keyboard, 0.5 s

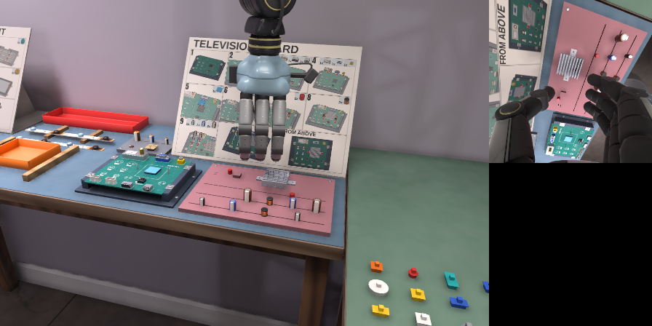R 39 289 696, 0 100 -3, -3 -3 -100, 57, tips 0 -42 176, 30 39 178, 0 39 178, -30 39 178. Camera 379, 1 43 90, 100 -2 0

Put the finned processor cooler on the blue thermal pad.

> d31 f29 s2 e11 x1
